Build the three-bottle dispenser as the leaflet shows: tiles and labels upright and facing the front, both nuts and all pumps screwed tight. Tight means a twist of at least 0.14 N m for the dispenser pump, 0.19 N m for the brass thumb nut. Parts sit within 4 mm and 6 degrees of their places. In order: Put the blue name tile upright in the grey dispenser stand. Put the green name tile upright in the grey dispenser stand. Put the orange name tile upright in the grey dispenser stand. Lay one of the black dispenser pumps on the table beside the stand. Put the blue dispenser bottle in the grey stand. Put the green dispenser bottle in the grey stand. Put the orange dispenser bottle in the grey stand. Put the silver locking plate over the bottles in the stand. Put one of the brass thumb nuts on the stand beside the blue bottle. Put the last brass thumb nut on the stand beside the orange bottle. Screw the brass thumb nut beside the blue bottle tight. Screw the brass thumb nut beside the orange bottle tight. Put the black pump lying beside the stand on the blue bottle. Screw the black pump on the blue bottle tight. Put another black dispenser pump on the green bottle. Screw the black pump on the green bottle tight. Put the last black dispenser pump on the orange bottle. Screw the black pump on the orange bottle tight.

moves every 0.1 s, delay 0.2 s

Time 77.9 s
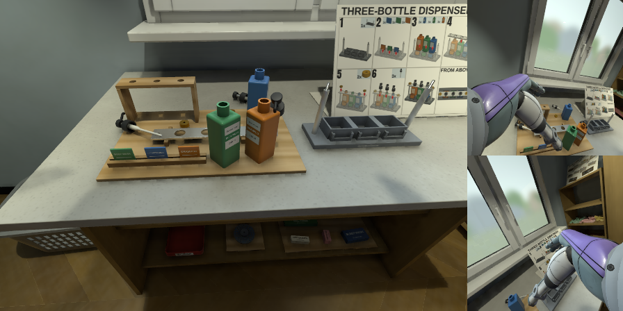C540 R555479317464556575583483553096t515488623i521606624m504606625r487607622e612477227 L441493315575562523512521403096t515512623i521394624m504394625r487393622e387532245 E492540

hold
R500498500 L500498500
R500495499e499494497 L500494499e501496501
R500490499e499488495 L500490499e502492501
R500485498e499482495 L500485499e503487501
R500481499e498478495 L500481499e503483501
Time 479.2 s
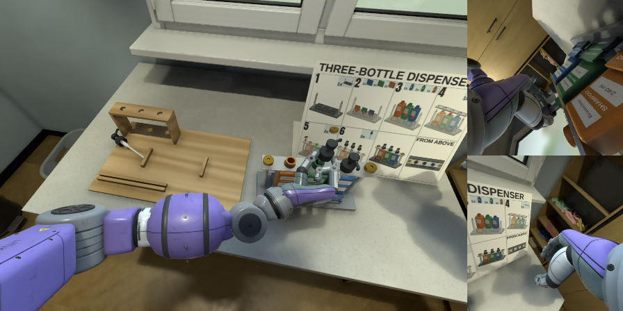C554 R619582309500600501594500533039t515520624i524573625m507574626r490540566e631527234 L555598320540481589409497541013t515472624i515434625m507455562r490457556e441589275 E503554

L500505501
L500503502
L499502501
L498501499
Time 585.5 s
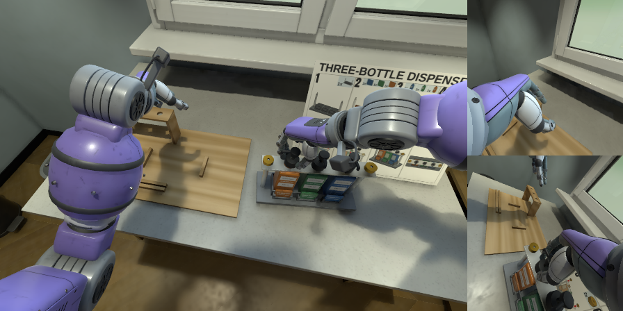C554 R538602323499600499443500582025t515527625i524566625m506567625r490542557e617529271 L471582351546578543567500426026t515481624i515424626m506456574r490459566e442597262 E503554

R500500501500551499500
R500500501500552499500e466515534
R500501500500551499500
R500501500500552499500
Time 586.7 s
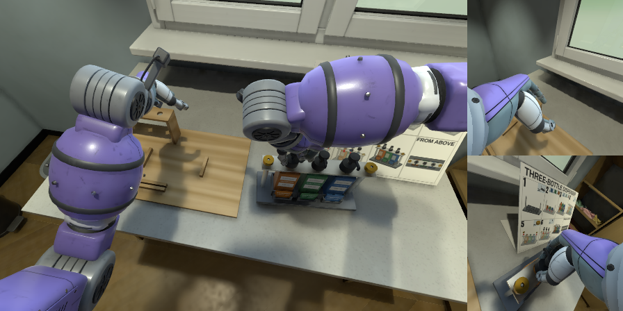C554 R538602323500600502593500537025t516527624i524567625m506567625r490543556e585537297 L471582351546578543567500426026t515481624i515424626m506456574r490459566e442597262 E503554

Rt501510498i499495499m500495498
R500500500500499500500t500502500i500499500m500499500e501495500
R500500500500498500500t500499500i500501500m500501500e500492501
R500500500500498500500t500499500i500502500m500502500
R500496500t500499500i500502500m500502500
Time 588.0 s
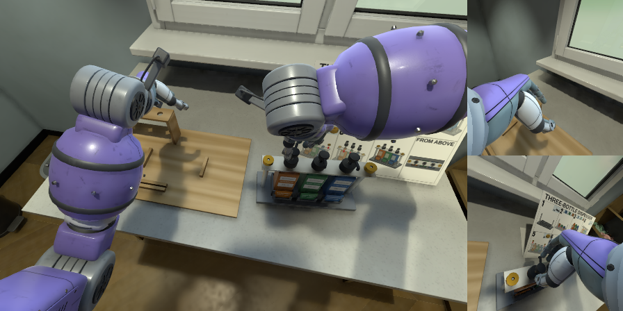C554 R538592324500600500565500576038t515520625i524574626m506573626r490540564e592526294 L471582351546578542567500426026t515481624i515424626m506456574r490459566e442597262 E503554

R500500500500446501500e540494462
R500500500500446501500
R500500500500448501500
R501500500500452501500e518490476
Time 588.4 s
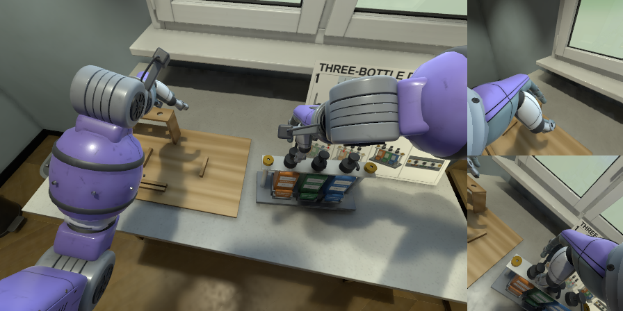C554 R538591324501600500492501600038t515520625i524574626m506573626r490540566e609523281 L471582351546578543567500426026t515481624i515424626m506456574r490459566e442597262 E503554

R500499501500460501500
R500499501500466501500
R501500501500468501500
R501500502500469501500
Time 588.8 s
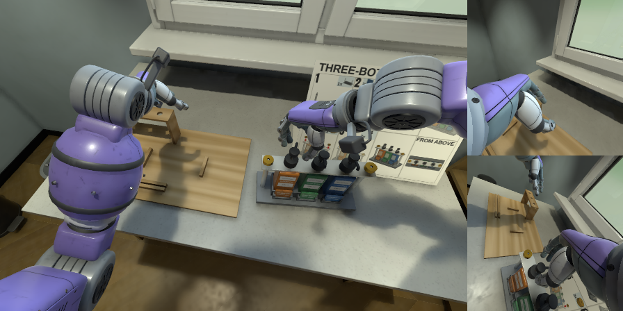C554 R538591323501600500433501574038t515520625i524574626m506573626r490540566e616519272 L471582351546578543567500426026t515481624i515424626m506456574r490459566e442597262 E503554

R500500502500469501500e499515504
R499500500500467500500e499529505
R500501499500463500500e495532509
R500500500500455501500
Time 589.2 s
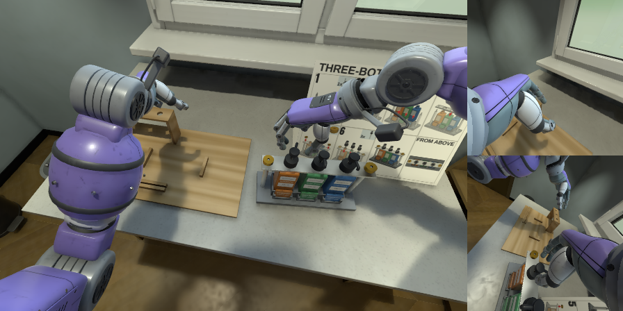C554 R538591324500600500407500537038t515520625i524574626m506573626r490540566e616519272 L471582351546578543567500426026t515481624i515424626m506456574r490459566e442597262 E503554

R500501500500448501500
R499499501500446500500
R499500500500446500500e465504533
R500500500500445500500
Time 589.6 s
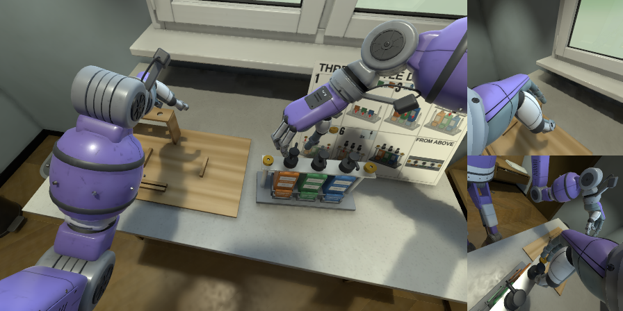C554 R539591324499600500404499472038t515520625i524574626m506573626r490540566e611530279 L471582351546578543567500426026t515481624i515424626m506456574r490459566e442597262 E503554

R500500500501446499500e461498529
R500501500501445499500e459493527
R500500501501447498500
R501500501501446498500e465492518
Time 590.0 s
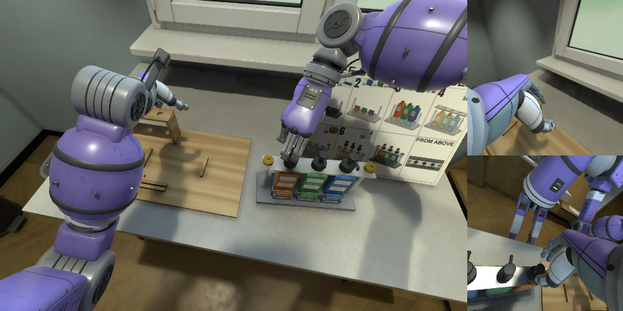C554 R538591323498600500453499412038t515520625i524574626m506573626r490540566e596531292 L471582351546578542568500426026t515481624i515424626m506456574r490459566e442597262 E503554

R501500501501446498500e469489514
R501499501501446499500e474482510
R501501501501451499500e480483507
R501508500501459499500e484484505
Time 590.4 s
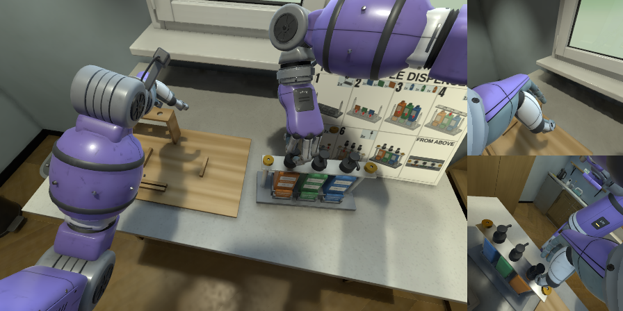C554 R538591323499600499528500404038t515520625i524574626m506573626r490540566e581528300 L471582351546578543567500426026t515481624i515424626m506456574r490459566e442597262 E503554

R501514500501472499500e489491503
R500519501501486499500e493501502
R500521500
R500518500
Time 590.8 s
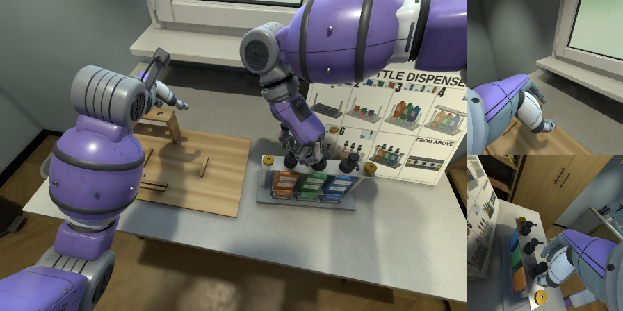C554 R538595324500600500573500431038t515520625i524574626m506573626r490540566e575522302 L471582351546578543567500426026t515481624i515424626m506456574r490459566e442597262 E503554

R500511500
R500506500
hold
hold
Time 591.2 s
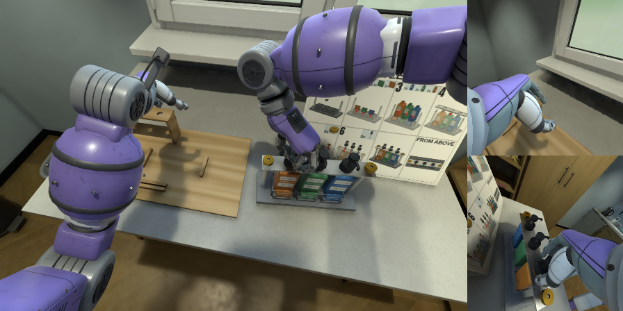C554 R538602323500600500573500432038t515520625i524574626m506573626r490540566e573526302 L471582351546578543567500426026t515481624i515424626m506456574r490459566e442597262 E503554

hold
Rt500507500i500494500m500494500
hold
Rt500506500i500494500m500494500
Ri500493500m500494500
Rt500504499i499498499m500498499
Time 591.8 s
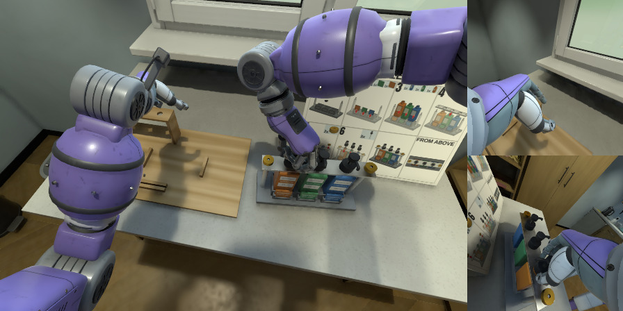C554 R538602324500600500573500432029t515525625i524569626m506569626r490540566e573526302 L471582351546578543567500426026t515481624i515424626m506456574r490459566e442597262 E503554

Rt501510497i499496498m500497498r500500499
Rt502517495i499495498m500495497r500500497
Rt502518495i499492498m500493497
R500500500500506500500r500500497
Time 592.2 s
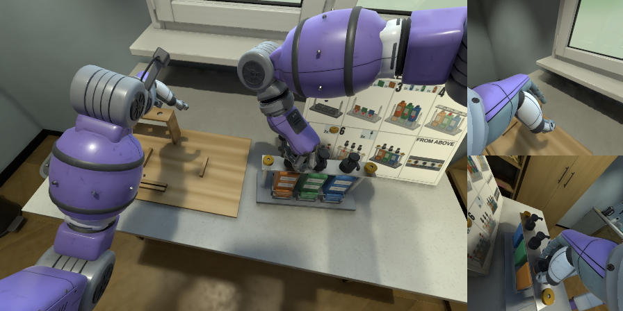C554 R538602324500600500573500432026t515526625i524567625m506567625r490540566e573526302 L471582351546578543567500426026t515481624i515424626m506456574r490459566e442597262 E503554

R500500500500517500500t501516496m499492497r500500497
R500499500500530501500e507505498
R500499500500543501500r500500497
R500500500500550500500t501514496i499493498m500494498e518507494
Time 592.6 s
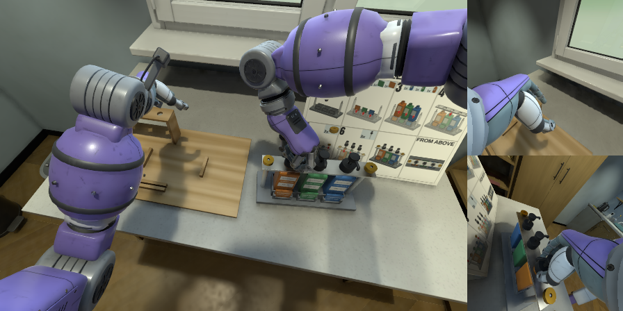C554 R538602324500600500565500424024t515527624i524567625m506567625r490540562e574527302 L471582351546578543567500426026t515481624i515424626m506456574r490459566e442597262 E503554

R500500500499553500500r500501497
R500499500500553500500t502516496m500493498e531503487
R501500500500553501500r500501498
R501500500500553501500i498493498r500501499e539499479
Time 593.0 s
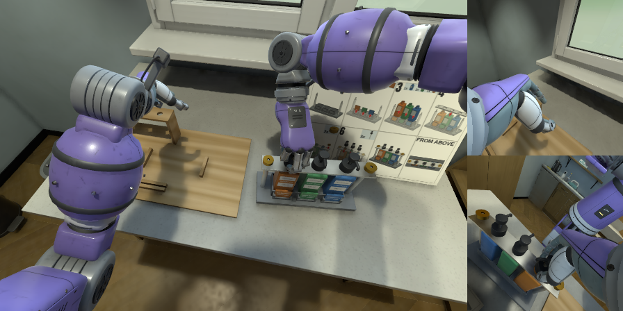C554 R538602324500600500502500400024t514527624i524566625m506567625r490540559e581530300 L471582351546578542567500426026t515481624i515424626m506456574r490459566e442597262 E503554

R500500499500554501500i498492498r500501499
R500499500500552500500e539495473
R500500499500553500500
R500500500500553501500e534490470
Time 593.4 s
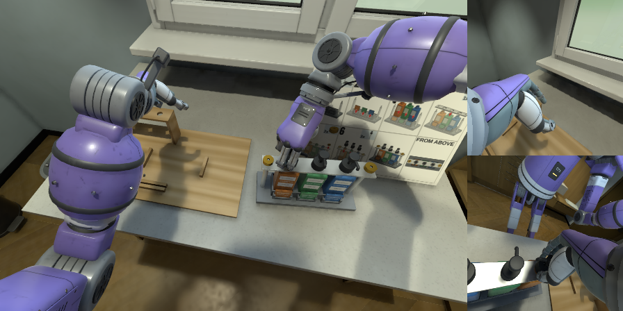C554 R538602324500600500431500428024t514527624i524567625m506567625r490542557e596530292 L471582351546578543567500426026t515481624i515424626m506456574r490459566e442597262 E503554

R500499500500551501500
R500499499501545501500
R499499499501531501500
R499499499500519501500
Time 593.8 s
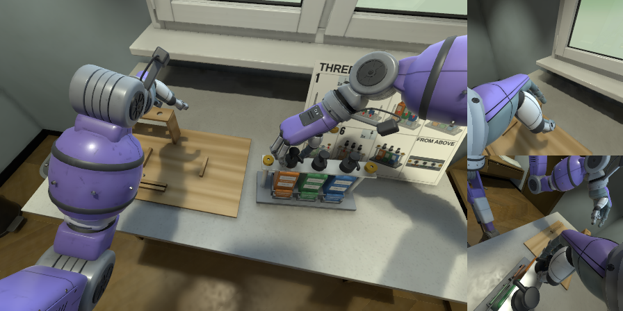C554 R538602324500600499400500497024t514527624i524567625m506567625r490542556e610526280 L471582351546578543567500426026t515481624i515424626m506456574r490459566e442597262 E503554

R500499500500514500500
R500499500500513500500e503495496
R500499500500513500500e505500494
R500500500500513500500e504503495
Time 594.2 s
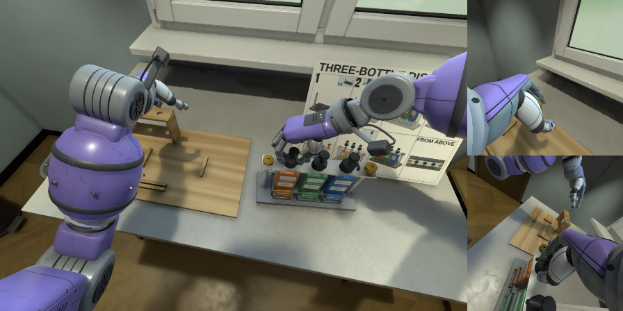C554 R538602323499600499405499532024t514527624i524567625m506567625r490542556e613522276 L471582351546578543567500426026t515481624i515424626m506456574r490459566e442597262 E503554

R500500500500513500500e504504495
R500500500500514499500e504507495
R500500499500516499500
R500500500500517500500
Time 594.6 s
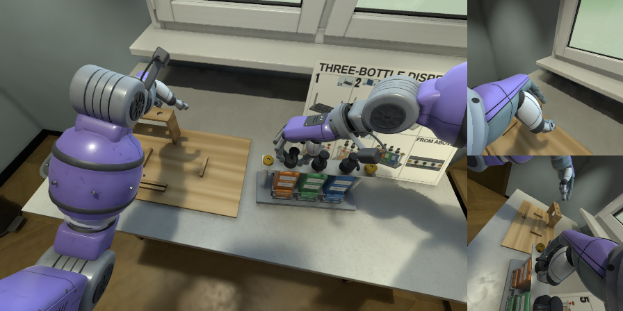C554 R538602324499600500413499549024t514527624i524567625m506567625r490542556e615523274 L471582351546578543567500426026t515481624i515424626m506456574r490459566e442597262 E503554

R500500500500518500500
R500500500500518500500
R500499500500518500500
R500500500500522500500
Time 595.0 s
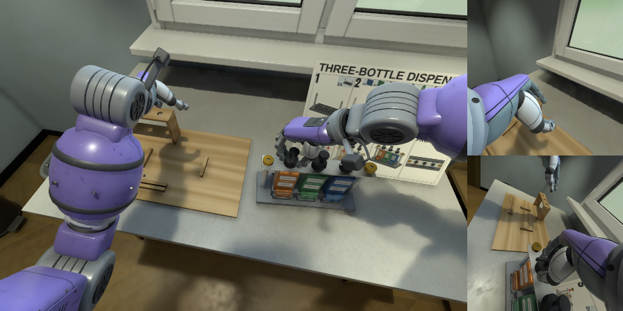C554 R538603324499600500427500569024t514527624i524567625m506567625r490542556e617526272 L471582351546578542567500426026t515481624i515424626m506456574r490459566e442597262 E503554

R500500500499535500500e493513508
R500500500499547500500
R499500500500554499500e475517528
R499500500500554499500
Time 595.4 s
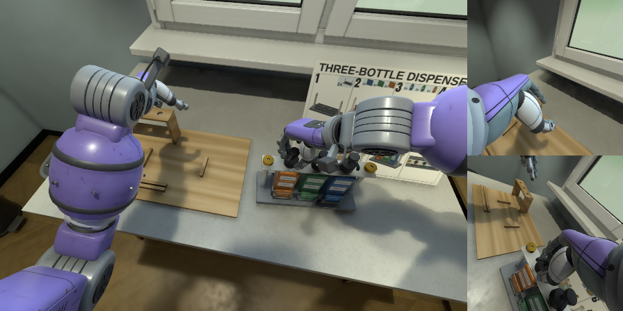C554 R538603324499600499456500590024t514527624i524567625m506567625r490542556e616531273 L471582351546578543567500426026t515481624i515424626m506456574r490459566e442597262 E503554

R499500500500555499500e462514536
R500500500500554499500e458510535
R500500499499554499500e456507531
R500500499499551499500e459496527
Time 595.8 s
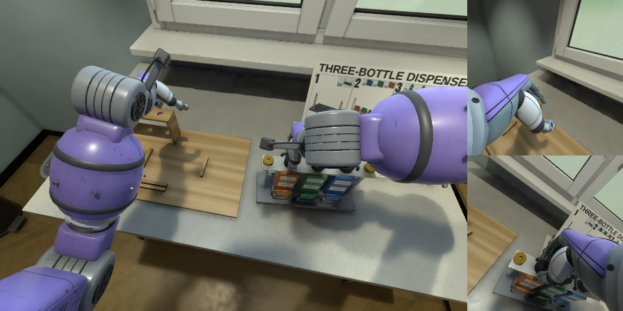C554 R538603324498600500532500595024t514527624i524567625m506567625r490542556e604539285 L471582351546578543568500426026t515481624i515424626m506456574r490459566e442597262 E503554

R499500499499542499500e465484522
R500500500499530499500e474481516
R500499500499515499500
hold
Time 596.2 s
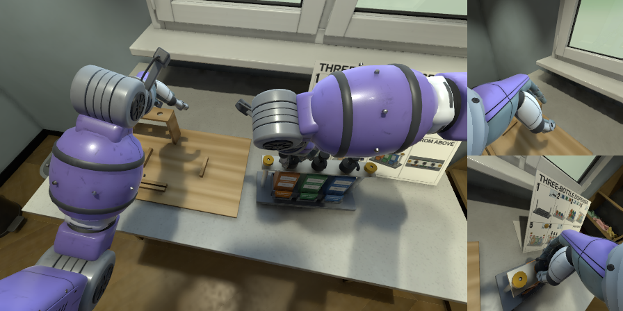C554 R538603324499600501587501549024t514527624i524567625m506567625r490542556e588537296 L471582351546578543567500426026t515481624i515424626m506456574r490459566e442597262 E503554

hold
R500500500499500500500
hold
hold
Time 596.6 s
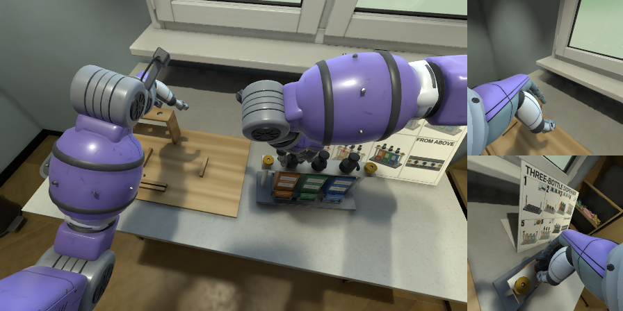C554 R538603324500600501593500538024t514527624i524567625m506567625r490542556e584534298 L471582351546578543567500426026t515481624i515424626m506456574r490459566e442597262 E503554

R500499499500499500500t502510498i499495499m500495498r500501500e500496500
R500499500500498500500t500502500i500499500m500499500r500501500e499492501
R500499500500498500500t500499500i500501500m500501500r500499500e499491501
R500498500t500499500i500501500m500502500r500499500e499491501
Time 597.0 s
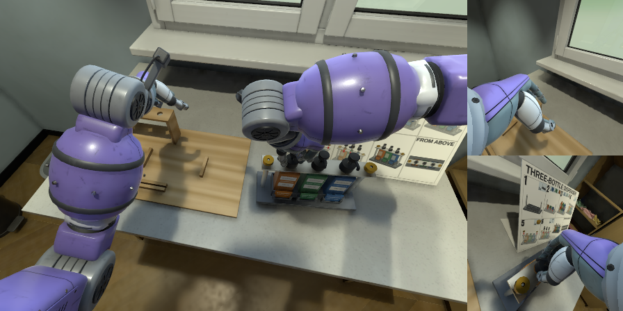C554 R538603324500600500593500538025t514527624i524567625m506567625r490542556e584534298 L471582351546578543567500426026t515481624i515424626m506456574r490459566e442597262 E503554

R500490499500501500500t500499500i500502500m500502500
R500482499t500498500i500502500m500502500
R500478500500490500500t500495500i500505500m500505500r500499502e508490497
R500479500500476500500i500504500m500504500r500499505
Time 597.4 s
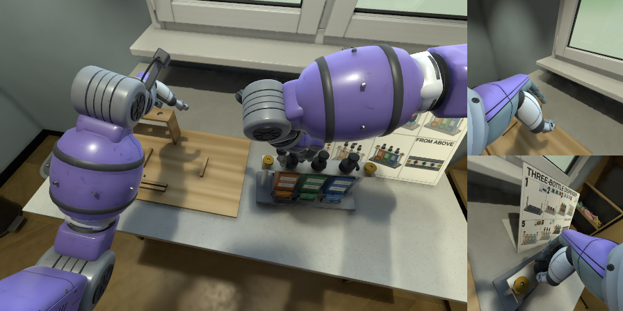C554 R538601324500600500592500539029t514525625i524569625m506569626r490542556e584531299 L471582351546578543567500426026t515481624i515424626m506456574r490459566e442597262 E503554

R501485500500462500500r500499506
R501491500500452500500r500499506e532483480
R500497500500448500500t501500500r500499505e538486474
R500499500500447500500r500500503
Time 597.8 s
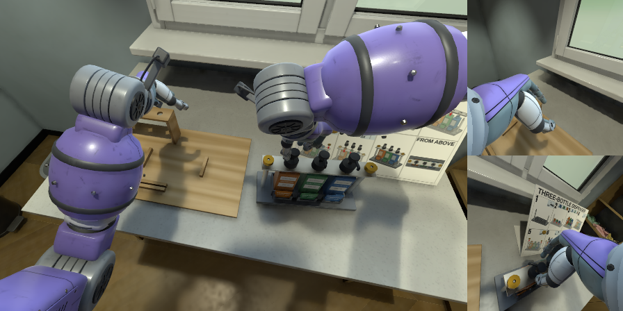C554 R538592324500600500575500566038t514520625i524573625m506573626r490541561e591525295 L471582351546578543567500426026t515481624i515424626m506456574r490459566e442597262 E503554

R500500500500447501500e542495463
R500500500499447501500
R500500500500447501500e529493466
R501501499500449501500
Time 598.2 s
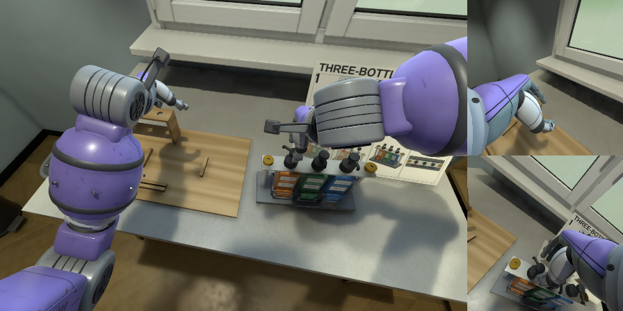C554 R538592324501600500508500600038t515520625i524573625m506573626r490540566e607520283 L471582351546578542567500426026t515481624i515424626m506456574r490459566e442597262 E503554

R501500500500458501500
R500499501500465502500
R500499501499471501500
R500500502500472501500
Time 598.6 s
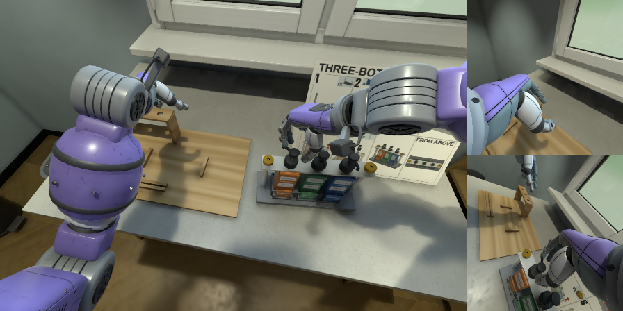C554 R538592323501600500440501580038t515520625i524573625m506573626r490540566e616517272 L471582351546578543567500426026t515481624i515424626m506456574r490459566e442597262 E503554

R500500502500471500500e501511502
R500500501500470500500e503526502
R501500499500469500500e501530504
R501500500500462501500
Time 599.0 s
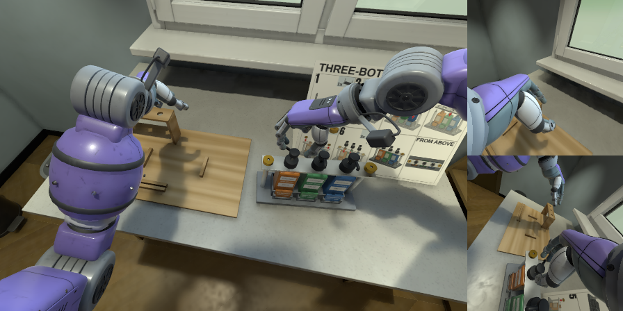C554 R538592324501600500412501548038t515520625i524573625m506573626r490540566e615515273 L471582351546578543567500426026t515481624i515424626m506456574r490459566e442597262 E503554

R500501499500453500500
R499499500500447501500
R499500500500446500500e468509532
R499501500500445500500
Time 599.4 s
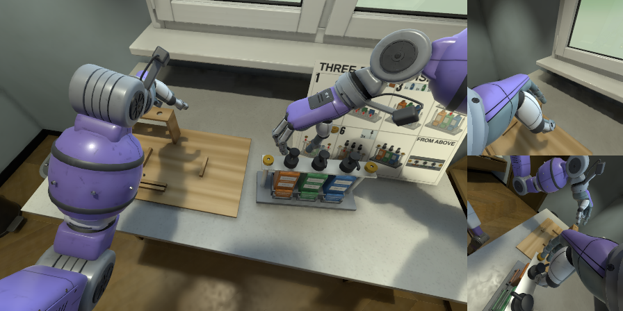C554 R539591323500600500400500495038t515520625i524573625m506573626r490540566e613526277 L471581351546578543567500426026t515481624i515424626m506456574r490459566e442597262 E503554

R499500501500446499500e460501531
R500502500500446499500
R500500501501446499500e460493525
R500504500500453499500
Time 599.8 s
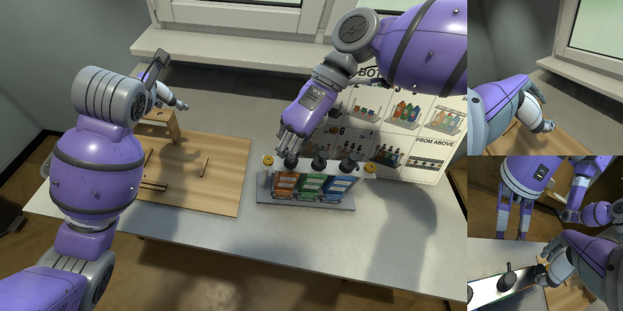C554 R538592323499600500434499425038t515520625i524573625m506573626r490540566e598530290 L471582351546578542567500426026t515481624i515424626m506456574r490459566e442597262 E503554

R500508501501463498500e473497513
R501516500501478498500e483503508
R501521500501491499500e491508504
R501522500500498499500e495510502
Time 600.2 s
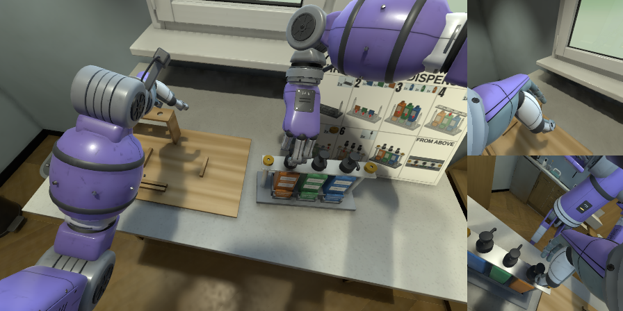C554 R538594323499600499495499400038t515520625i524573625m506573626r490540566e585529298 L471582351546578543567500426026t515481624i515424626m506456574r490459566e442597262 E503554

R500516501
R500510500
hold
hold
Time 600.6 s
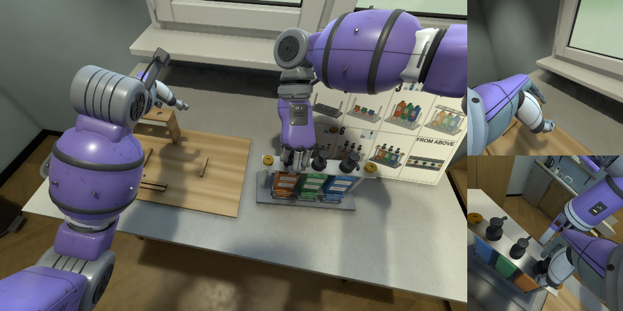C554 R538601323500600499503499400038t515520625i524573625m506573626r490540566e581532299 L471582351546578542567500426026t515481624i515424626m506456574r490459566e442597262 E503554

hold
Rt500505500i500496500m500495500
Rt500506500i500495500m500494500
Rt500506500i500494500m500494500
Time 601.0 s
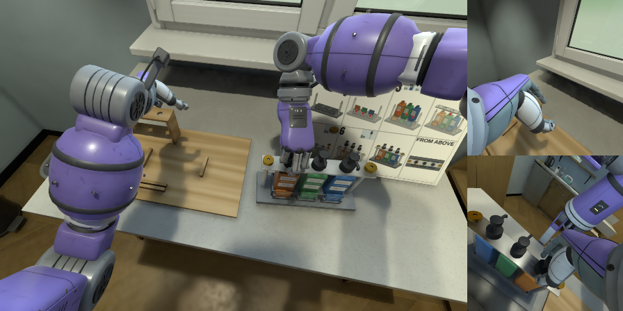C554 R538602323500600500503500400038t515520625i524573625m506573626r490540566e582532299 L471582351546578543567500426026t515481624i515424626m506456574r490459566e442597262 E503554

Rt500501500i500494500m500494500
R500500500i500494500m500494500
Rt500504499i500499500m500498499
Rt501512497i499498499m500498498r500500499
